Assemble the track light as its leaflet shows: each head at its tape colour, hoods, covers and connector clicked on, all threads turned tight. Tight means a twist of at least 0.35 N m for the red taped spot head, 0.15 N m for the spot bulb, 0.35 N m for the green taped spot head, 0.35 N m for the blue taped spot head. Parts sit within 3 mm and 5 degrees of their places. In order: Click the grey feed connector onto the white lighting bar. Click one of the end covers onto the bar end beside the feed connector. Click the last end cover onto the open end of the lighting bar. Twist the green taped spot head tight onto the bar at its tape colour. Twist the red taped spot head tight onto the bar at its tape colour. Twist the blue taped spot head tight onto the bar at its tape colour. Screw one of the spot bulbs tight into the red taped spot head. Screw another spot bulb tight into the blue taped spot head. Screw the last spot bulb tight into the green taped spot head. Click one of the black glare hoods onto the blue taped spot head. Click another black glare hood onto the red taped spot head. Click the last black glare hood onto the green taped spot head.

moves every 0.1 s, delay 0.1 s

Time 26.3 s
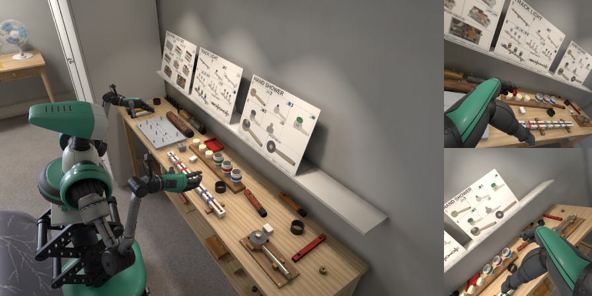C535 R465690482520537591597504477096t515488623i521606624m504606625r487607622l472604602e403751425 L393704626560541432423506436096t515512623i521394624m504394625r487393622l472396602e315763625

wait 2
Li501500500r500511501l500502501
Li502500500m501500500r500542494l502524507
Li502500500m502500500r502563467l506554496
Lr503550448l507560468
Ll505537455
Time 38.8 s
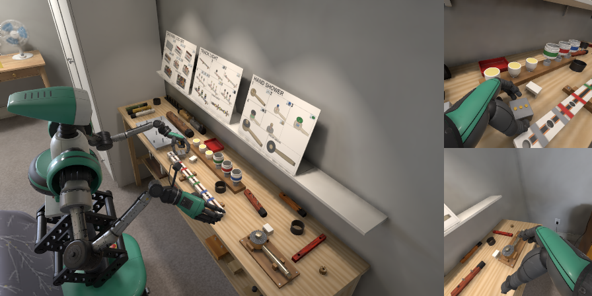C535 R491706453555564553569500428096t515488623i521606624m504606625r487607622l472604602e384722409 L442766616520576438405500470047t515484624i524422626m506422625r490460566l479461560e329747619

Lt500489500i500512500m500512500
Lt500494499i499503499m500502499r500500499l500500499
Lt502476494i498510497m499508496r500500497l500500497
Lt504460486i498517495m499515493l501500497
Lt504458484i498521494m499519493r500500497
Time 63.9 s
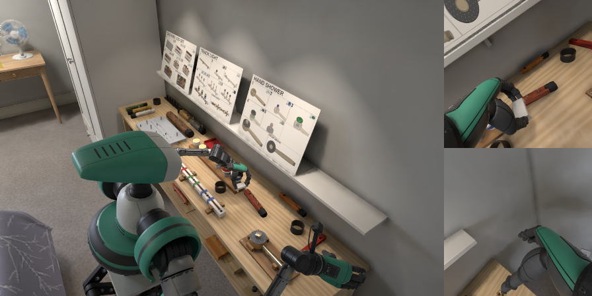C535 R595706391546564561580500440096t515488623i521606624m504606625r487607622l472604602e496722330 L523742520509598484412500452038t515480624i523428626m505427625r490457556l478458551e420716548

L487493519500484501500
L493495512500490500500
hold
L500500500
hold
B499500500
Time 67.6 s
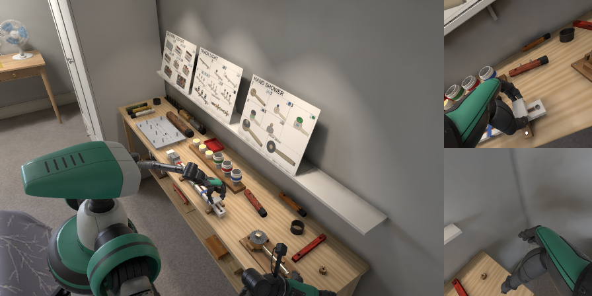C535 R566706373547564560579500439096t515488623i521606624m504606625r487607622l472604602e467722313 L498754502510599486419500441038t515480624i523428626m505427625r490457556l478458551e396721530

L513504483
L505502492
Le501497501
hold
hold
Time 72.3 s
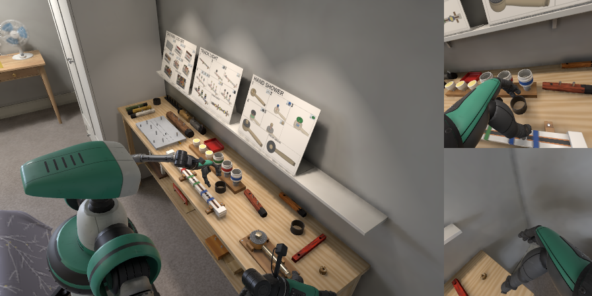C535 R567706373547564560579500439096t515488623i521606624m504606625r487607622l472604602e467722313 L490742534543589485452508413069t515495624i524411626m506411625r490459563l479461559e372715535

L484492548495485490500e477488502
R500500500 L484492548496485491500r500501501
L485492547496484491500r500501501
L486493547495484490500
L487494548495485490500
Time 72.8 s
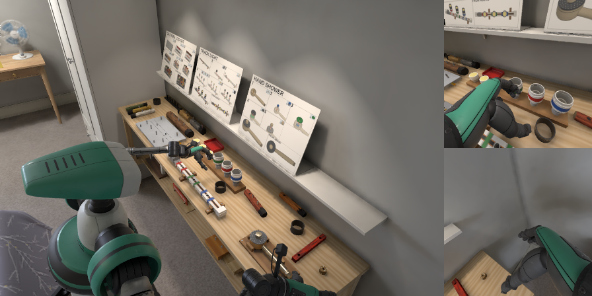C535 R567706373547564560579500439096t515488623i521606624m504606625r487607622l472604602e467722313 L483738561562578492480506402069t515495624i524411626m506411625r490460566l478461560e362711535

L490497547496486491500
L495501544497486491500
L505509530497489493500
L513513516498493496500
L511510505
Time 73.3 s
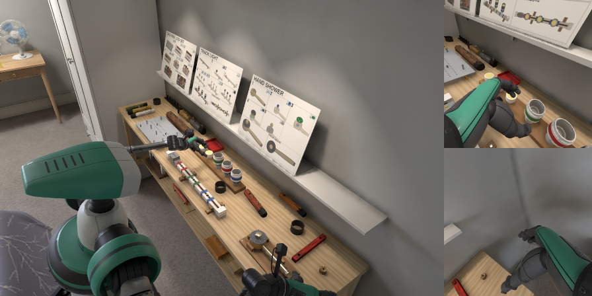C535 R566706373547564560579500439096t515488623i521606624m504606625r487607622l472604602e467722313 L482739582574568502504499400069t515495624i524411626m506411625r490460566l478461560e366715535

hold
hold
hold
L500500500
hold
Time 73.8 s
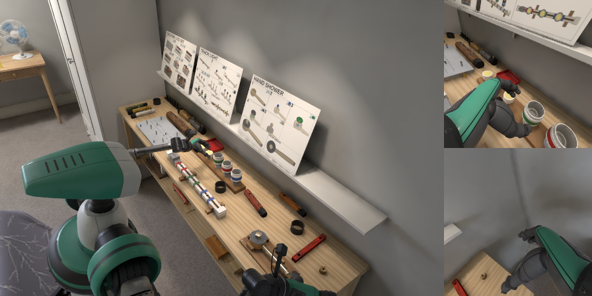C535 R566706373547564560579500439096t515488623i521606624m504606625r487607622l472604602e467722313 L484741583574567504505500400069t515495624i524411626m506411625r490460566l478461560e367716535

L505503500e504499500
L511508501
L516512501
L519515501
L519515501
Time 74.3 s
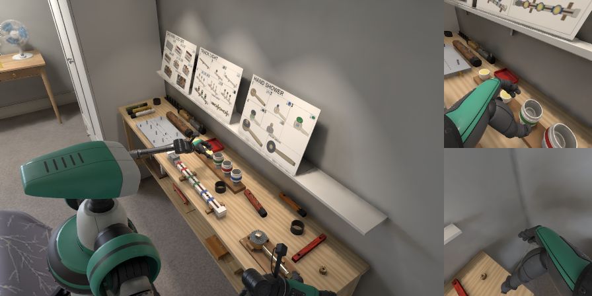C535 R566706373547564560579500439096t515488623i521606624m504606625r487607622l472604602e467722313 L489745583574567503505499400069t515495624i524411626m506411625r490460566l478461560e374719534

L516514501501499499500
L513511501
L510509500
L507506500500500500500
hold
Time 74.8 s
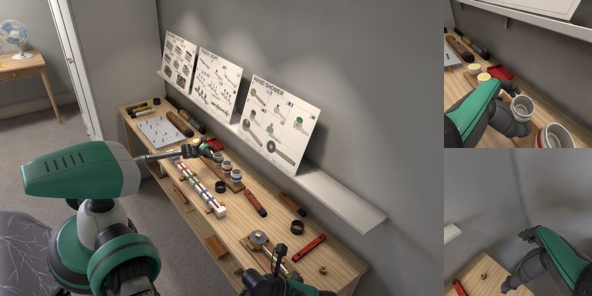C535 R567706373547564560579500439096t515488623i521606624m504606625r487607622l472604602e467722313 L497751584574567504506500400069t515495624i524411626m506411625r490460566l478461560e381723532

hold
hold
L500500500
Lt500497500i500501499m500503500
Lt500491500i500506499m500508500
Lt500488500i500511500m500512500
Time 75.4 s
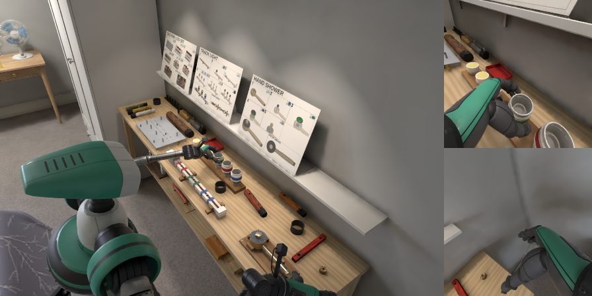C535 R567706373547564560579500439096t515488623i521606624m504606625r487607622l472604602e467722313 L497752584574567504506500400063t515492624i524414625m506414625r490460566l478461560e381723532

Lt500488500i500513500m500512500
Lt500501500i500505500m500501500
Lt501484498i499504499m500506498r500500499l501500499
Lt503466492i498512498m499514496r500500497l501500497
Lt504455486i498519497m499520494
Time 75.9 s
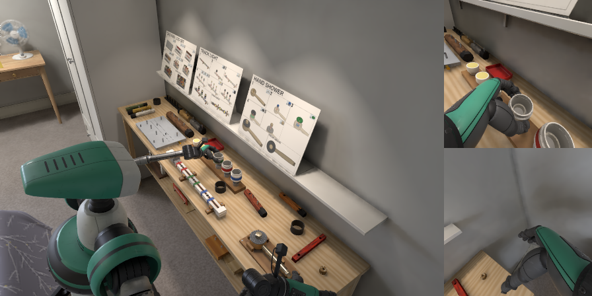C535 R567706373547564560579500439096t515488623i521606624m504606625r487607622l472604602e467722313 L497752584574567504506500400051t516486624i523420625m506420625r490460565l479461558e381723532

L499498500t503458487r500500497l501500497
L499489500500499497500t503457485i498523495m500524492r500500497l501500497
L498479499501497493500m500524493
L494477495502495489500r500500497l500500498
L490482491502493485500
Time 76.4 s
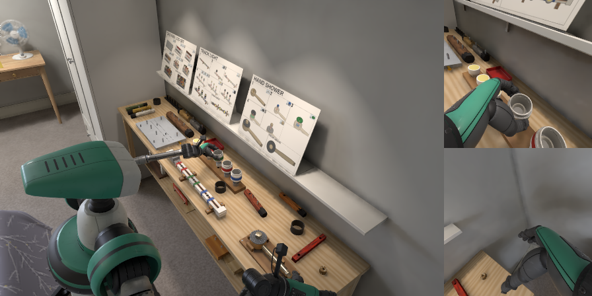C535 R567706373547564560579500439096t515488623i521606624m504606625r487607622l472604602e467722313 L496745583580559508510500401049t515484624i523421625m506420625r490460560l479461554e378723532

L486486486502491484500r500499497l500499498e480508496
L483489483503490484500e480508495
L480490479503488485500e481510493
L476491474503486487500r499499499l500499499
L471492469503484492500
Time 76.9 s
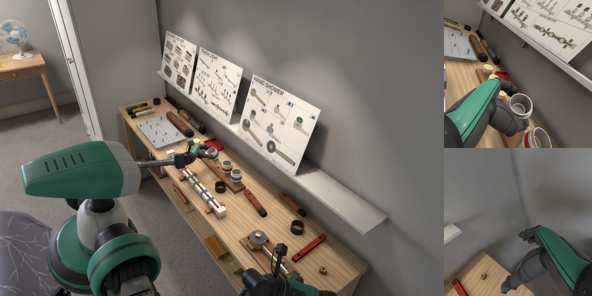C535 R567706373547564560579500439096t515488623i521606624m504606625r487607622l472604602e467722313 L486738574589535529531500405049t515484624i523421625m506419625r490459557l479460552e368728529

L469493467501483498500
L471494469498483504500t505457485r500498499l500499499e501507496
L474495472495485509500e508505498
L478497475492487512500e513506498
L482500479491488513500e517507498
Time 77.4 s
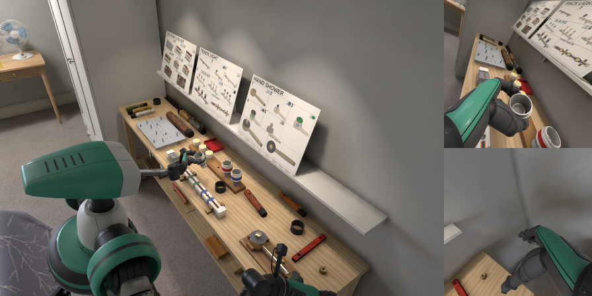C535 R567706373547564560579500439096t515488623i521606624m504606625r487607622l472604602e467722313 L470735559574544551557500417049t515484624i523421625m506420625r490457556l478458551e368732526

L485503483490490514500e520506498
L488507486489491514500e520505498
L493513491491493511500
L497517495493496508500
L499512498
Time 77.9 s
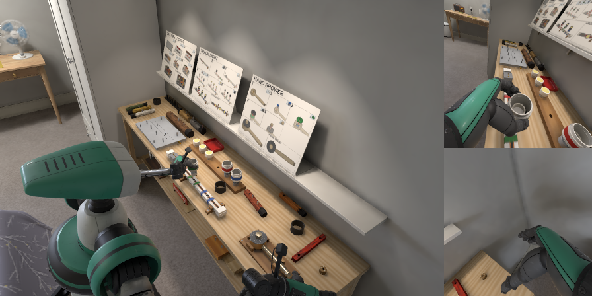C535 R567706373547564560579500439096t515488623i521606624m504606625r487607622l472604602e467722313 L464741553556565552568500427049t515484624i523421625m506420625r490457556l478458551e376735525

L500504500498499502500
L500500500
hold
hold
Le501512491
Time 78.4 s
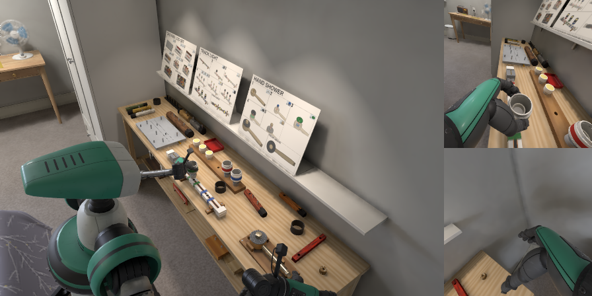C535 R567706373547564560579500439096t515488623i521606624m504606625r487607622l472604602e467722313 L464742553554567551569500427049t515484624i523421625m506420625r490457556l478458551e377736524

Le504524480
L500500499e506529473
L500499499501500500500e508528470
Le510527468
Le512525466
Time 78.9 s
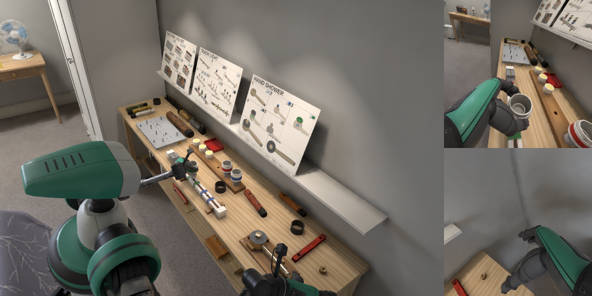C535 R567706373547564560579500439096t515488623i521606624m504606625r487607622l472604602e467722313 L464742553554567551568500427049t515484624i523421625m506420625r490457556l478458551e381750510

Le514523463
Le515520461
Le517517459
Le514511468
hold
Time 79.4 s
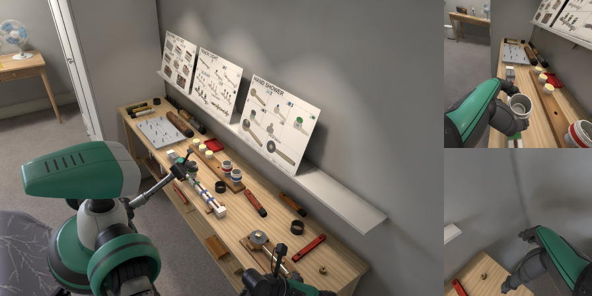C535 R567706373547564560579500439096t515488623i521606624m504606625r487607622l472604602e467722313 L464742553554567551568500427049t515484624i523421625m506420625r490457556l478458551e389759491

hold
hold
L500500500
L501502501
L502503501500500501500
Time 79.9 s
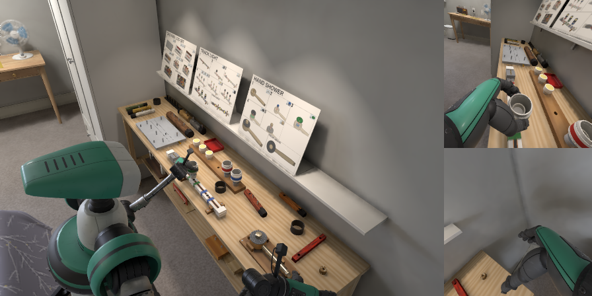C535 R567706373547564560579500439096t515488623i521606624m504606625r487607622l472604602e467722313 L464743553554567551568500427049t515484624i523421625m506420625r490457556l478458551e389759490

L502504501
L501504501
L500504500499500501500
L500504500
L500504500
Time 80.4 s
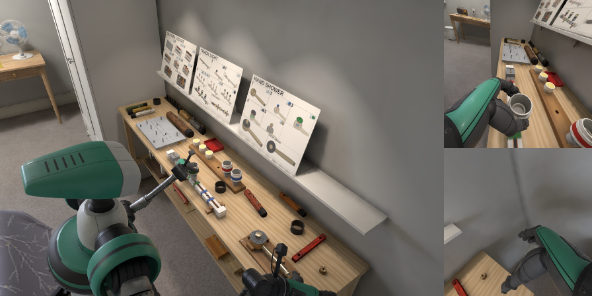C535 R567706373547564560579500439096t515488623i521606624m504606625r487607622l472604602e467722313 L465745553553568551569501427049t515484624i523421625m506420625r490457556l478458551e389760490

L500505500
L500505500
L500505500
L500504500
L500499500
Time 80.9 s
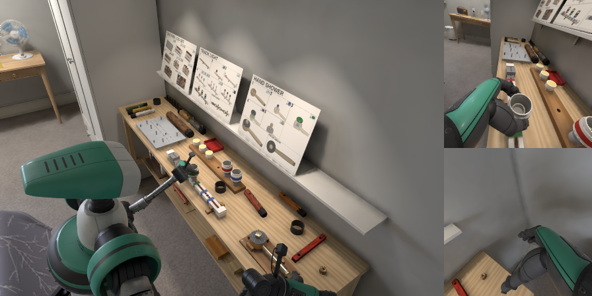C535 R566706373547564560579500439096t515488623i521606624m504606625r487607622l472604602e467722313 L465748553553568551569501427049t515484624i523421625m506420625r490457556l478458551e388760489

hold
hold
hold
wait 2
L499500501500508500500
L499500502500516500500
